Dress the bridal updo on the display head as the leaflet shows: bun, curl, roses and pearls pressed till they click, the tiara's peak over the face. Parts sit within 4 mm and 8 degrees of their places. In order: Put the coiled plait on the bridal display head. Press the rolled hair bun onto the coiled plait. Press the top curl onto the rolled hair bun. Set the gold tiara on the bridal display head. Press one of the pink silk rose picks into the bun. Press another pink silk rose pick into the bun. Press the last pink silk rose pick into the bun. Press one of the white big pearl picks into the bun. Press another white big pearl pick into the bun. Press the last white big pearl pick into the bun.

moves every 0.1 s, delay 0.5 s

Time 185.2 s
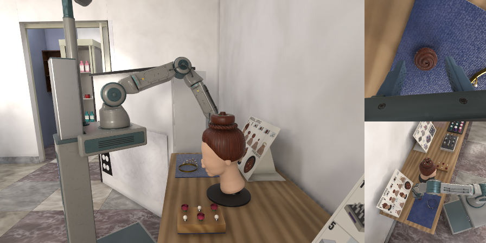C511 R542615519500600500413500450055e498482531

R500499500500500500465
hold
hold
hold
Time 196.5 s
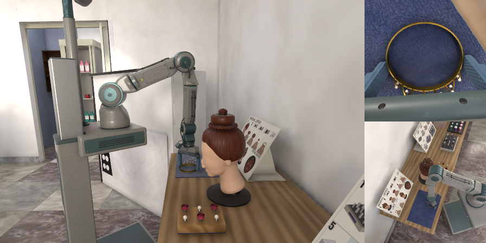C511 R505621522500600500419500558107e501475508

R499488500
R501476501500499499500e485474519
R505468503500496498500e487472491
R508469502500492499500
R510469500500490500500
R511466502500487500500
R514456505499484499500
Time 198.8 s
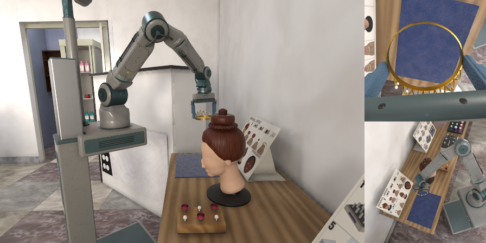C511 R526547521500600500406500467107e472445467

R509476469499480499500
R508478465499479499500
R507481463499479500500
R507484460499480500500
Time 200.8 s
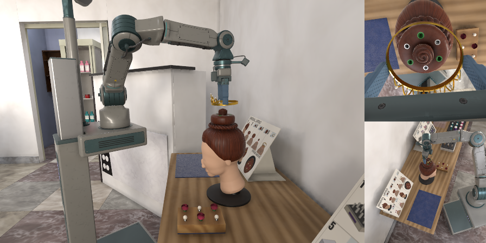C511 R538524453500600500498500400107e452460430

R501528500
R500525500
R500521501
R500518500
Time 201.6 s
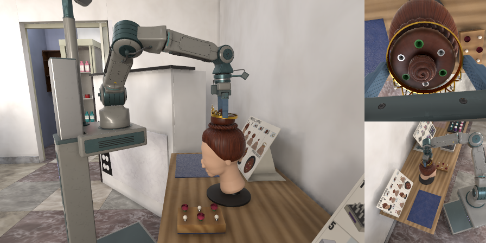C511 R538538453500600500498500400107e454465427

hold
R500500499499500496500
R500494500499500492500
R500490501499500488500
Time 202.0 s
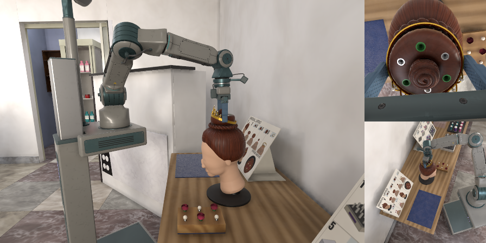C511 R537541454501600501498501400107e454467426

R499489501500499487500
R498493501500500489500
R498496499500500491500
hold
hold
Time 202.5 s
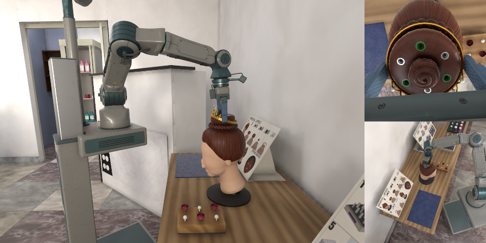C511 R538540454506600500498500400107e451466426

hold
hold
hold
R500501501500500497500
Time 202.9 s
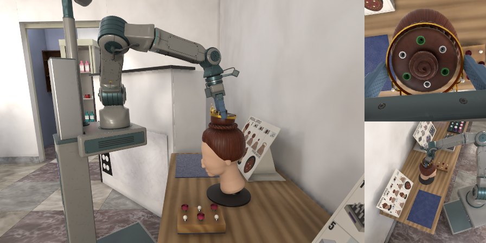C511 R537537454521598500498500400107e443463424

R501504501500500494500
R501508501500500494500
R500510500
R500511500
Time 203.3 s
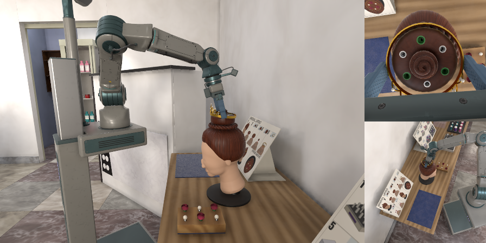C511 R537537454522597500498500400107e442463424

R500511500500500502500
R500510500500500506500
R500508500500500510500
R500505500500500513500
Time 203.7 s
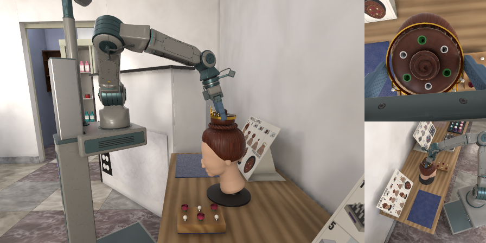C511 R537539454529596500498500400107e440463423

R500504500500500514500
R500503501500500514500
R499502501500500513500
R499502501501500508500
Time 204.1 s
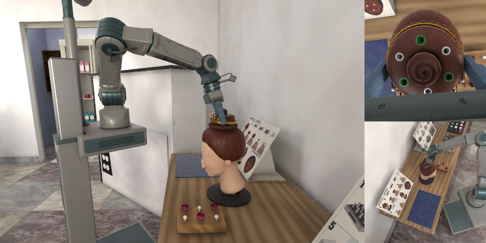C511 R537544454523597500498500400107e442464422

hold
hold
R500502500501500501510
R500501500
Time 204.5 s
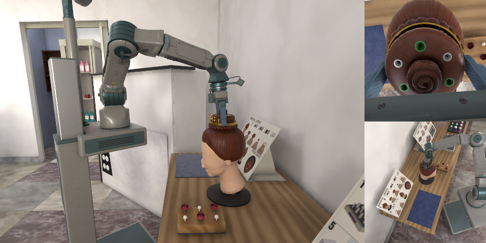C511 R537544454505600499498499400107e451466425

hold
hold
hold
hold
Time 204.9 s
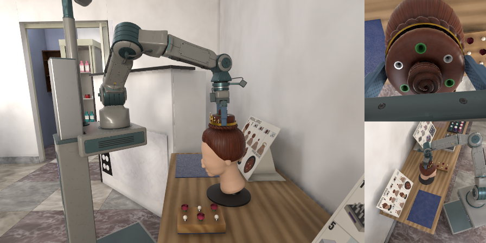C511 R537544454500600499498499400110e454467427

R500488501
R500474501
R499457500
R500450497
R506457483500501500500
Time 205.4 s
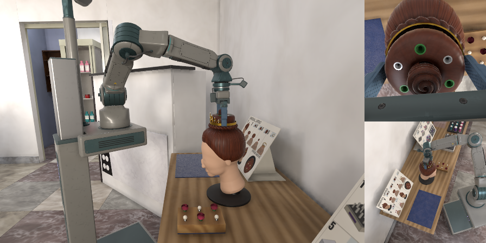C511 R537544454500600500498500400110e454467426

R513472467500503500500
R518491452500505500500
R519504445500506500500
R517515444500507500500
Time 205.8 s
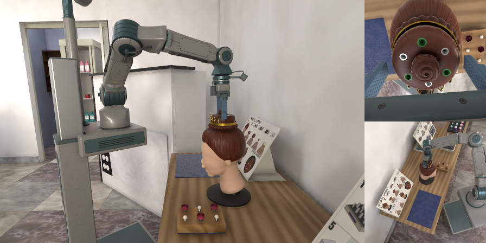C511 R537535454500600500498500400110e453463428

R514523445500508500500
R508533450499508500500
R502541456499508500500
R495548466499508499500
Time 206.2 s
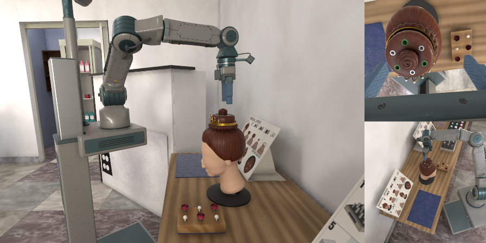C511 R541523443500600500494500400110e453462429

R489552474499508499500
R484555484500507500500
R482556491500507500500
R479556497500506500500
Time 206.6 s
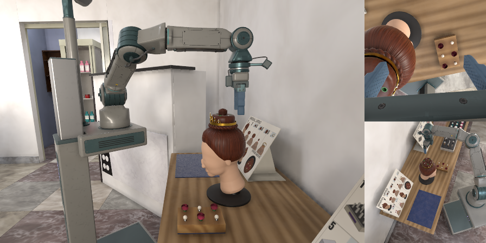C511 R546531421499600501484501401110e458471426

R478555501500506500500
R477554503500505500500
R477555503500505500500
R476555503500505500500
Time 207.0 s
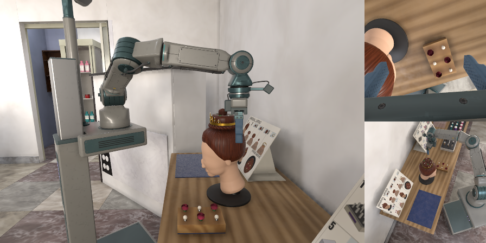C511 R542554410500600500473500404110e454483419

R478554503500505499500e490523490
R485547502500504499500e493524492
R491537502
R496521500
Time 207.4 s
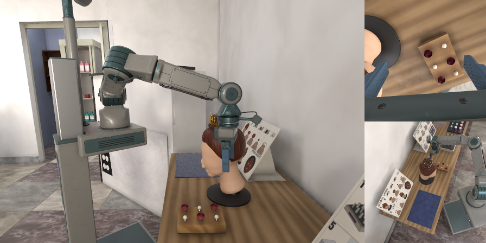C511 R532577410500600500465500406110e448489414

hold
hold
R500499500
hold
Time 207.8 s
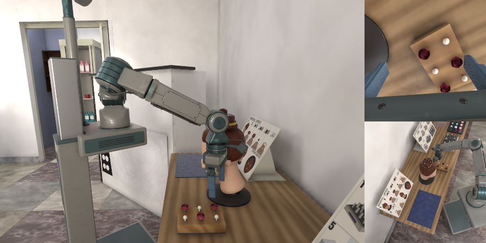C511 R525597412500600500460500409110e446498411

R499504502500500500460
R497512506500500501460
R496520507500500501460
R498524505500500500466
R499524502
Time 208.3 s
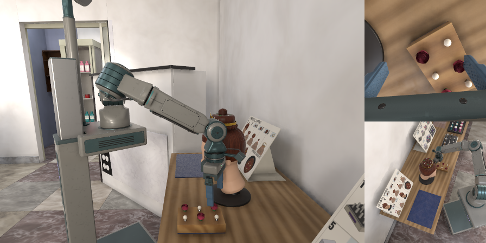C511 R524600412500600500460500409110e446499411

R500522500
R500516500
R500508500
hold
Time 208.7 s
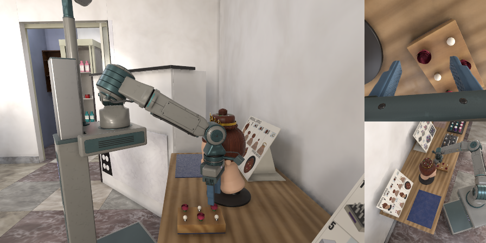C511 R523606413499600500460500409049e447503411

hold
hold
R500500500500500500464
hold
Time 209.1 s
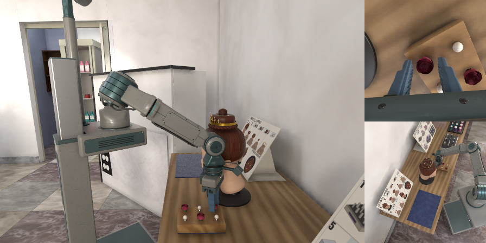C511 R523613414500600500460500409036e448507411

hold
hold
hold
hold
R500488500
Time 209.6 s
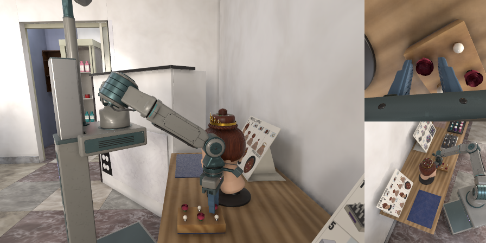C511 R523614414500600500460500409022e448507411

R500475500500501500500
R499458499500502500500e491475499
R499449498500504500500e489470500
R498443496500505500500e486466501
R498441495500506500500
R498441495501506500500
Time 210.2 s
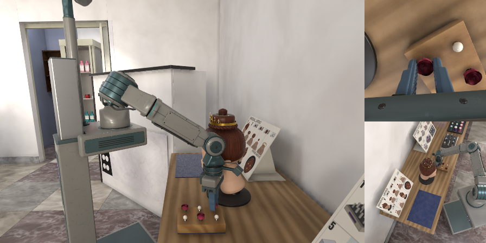C511 R523609413500600500459500409022e447504411

R498441494501507501500
R497442494501507501500
R497441495500507500500
R497441496500507500500
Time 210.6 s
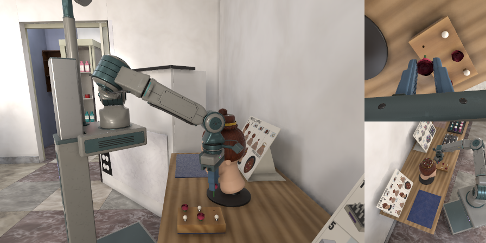C511 R523591412500600499454500411022e444494411

R499441499500507500500
R500442503501507500500
R501443508501508500500
R502444515500509500500e499475515
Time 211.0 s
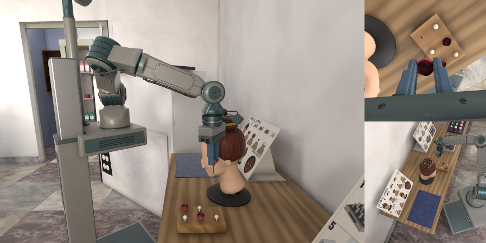C511 R522567410500600500446500416022e439480413

R505447523500509501500
R507452532500509501500
R509458539501509500500
R510466546501509500500
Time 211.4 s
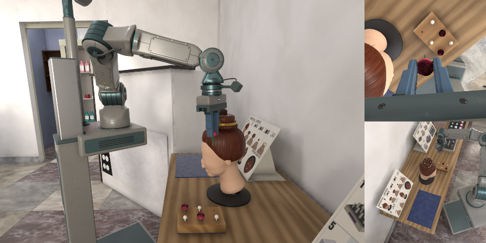C511 R521540410500600500436500423022e434465420

R511473551501509500500
R512481555501509500500
R513487557501508500500
R513494557501508500500
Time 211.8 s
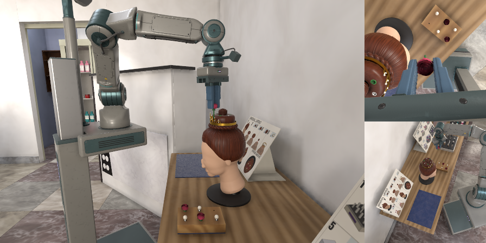C511 R524522420500600499428499431022e435457425

R513503555501507500500
R510520542
R506533526
R503528511
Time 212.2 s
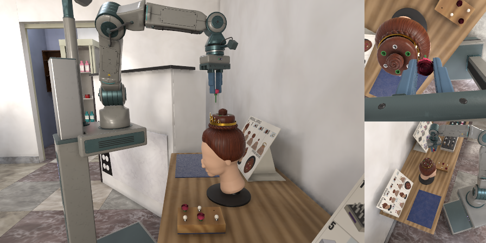C511 R529512443500600500419500442022e441447436

hold
hold
hold
hold
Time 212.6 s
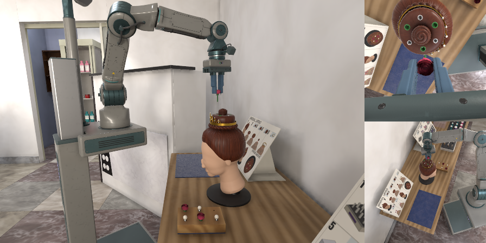C511 R533516459500600500415500447022e447446440

R499507499
R498514499
R499517498
R500515499500501500500
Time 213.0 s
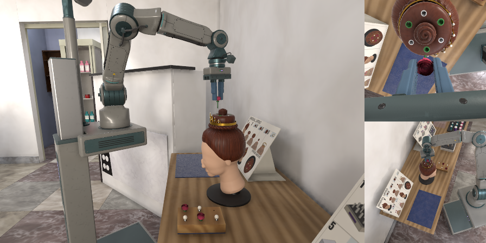C511 R534521461500600500415500447022e449448440

R500516500
R500519501
R500518500
R500514500
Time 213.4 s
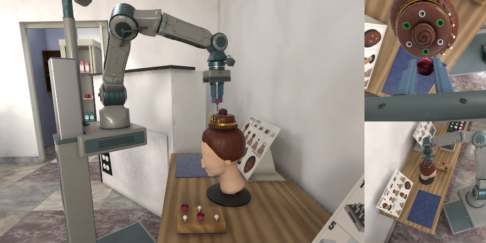C511 R533526460500600500415500447022e449449439

R500506500
R500501500
hold
R499500500
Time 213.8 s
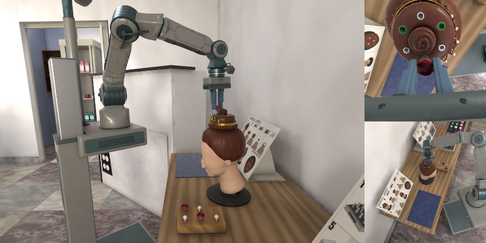C511 R533533460500600500415500447022e451451437

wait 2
R499500500500500500512
hold
R500500500
hold
R500494500
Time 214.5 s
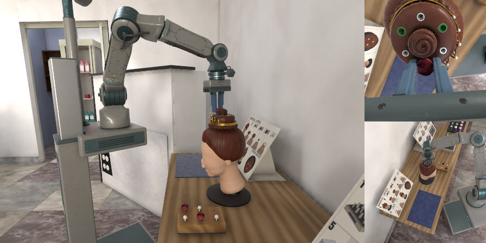C511 R533533460500600500415500447022e451451437

R500482500
R494475493500501500500
R484477479500503500500
R474488465500506500500
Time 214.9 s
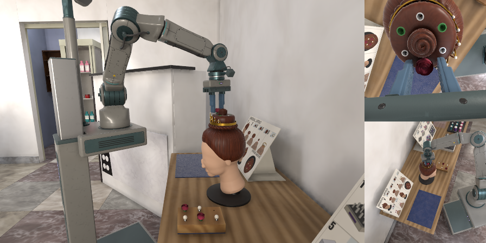C511 R533534460500600500415500447034e451451437

R468501457500508500500
R467514455500509500500
R468524456500510500500
R470532459500510500500
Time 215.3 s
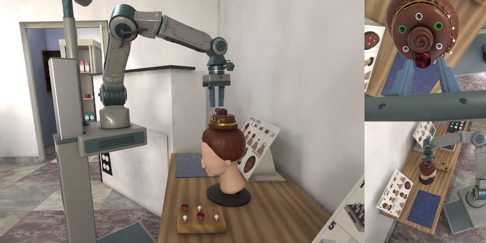C511 R531526457500600500414500449034e446448438

R473539463500510501500
R477545469499509501500
R482551474500509500500
R485554479500509500500
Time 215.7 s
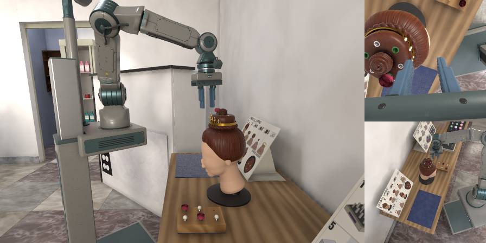C511 R519528442500600500409500458034e435447434

R487556483500509500500
R490556485500508500500
R490557486500508500500
R490557485500508500500
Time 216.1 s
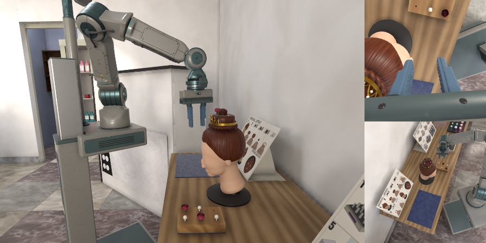C511 R509545428499600500404499470034e427450429

R490557486499508499500
R490557486499508499500
R489557486500508500500e508535485
R491552487500507500500e507535486
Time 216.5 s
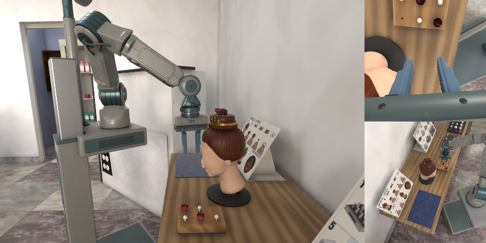C511 R503570421499600500401499484034e429462420

R494544492
R498529497
hold
R500502499
